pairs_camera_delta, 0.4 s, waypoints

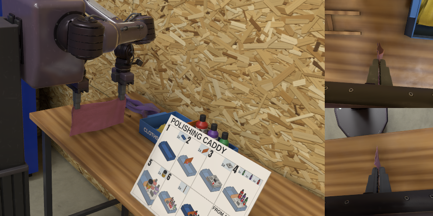R -344 -10 1736, -9 92 39, -60 -36 72, 2. L -177 -48 1864, -9 91 39, 59 37 -72, 2. Base. Camera 846, 8 -92 -39

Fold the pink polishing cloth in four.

R: position x=+1 y=+10 z=+2 rotation rx=+2.7 ry=-0.5 rz=+1.7 grip=-1 | L: position x=+3 y=+11 z=-2 rotation rx=+2.6 ry=-0.9 rz=+1.7 grip=-1 | base forward=+0 left=+0 turn_left=+0.0
